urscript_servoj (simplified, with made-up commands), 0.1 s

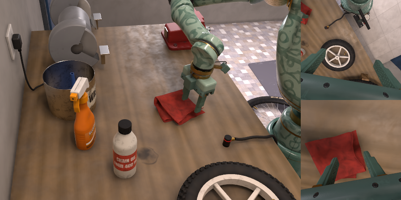R joints 42 72 -54 126 98 -106 108, 357 -348 50, 3 -8 -100, 42 91 -6, 58. L joints 138 8 -96 79 -92 121 -150, 412 -4 431, 0 0 -100, 0 100 0, 110. Torso joints 339. Camera 1119 -65 723, -66 -38 -64, -54 84 5
right: servoj([0.7415, 1.2614, -0.9459, 2.2012, 1.7050, -1.8515, 1.8923])
right: rq_move(122)
left: servoj([2.4025, 0.1418, -1.6718, 1.3793, -1.6044, 2.1163, -2.6181])
left: rq_move(0)
set_torso([0.339])

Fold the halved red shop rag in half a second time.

right: servoj([0.7388, 1.1965, -0.9743, 2.1067, 1.7151, -1.8875, 1.8164])
left: servoj([2.4027, 0.1423, -1.6714, 1.3801, -1.6040, 2.1165, -2.6177])
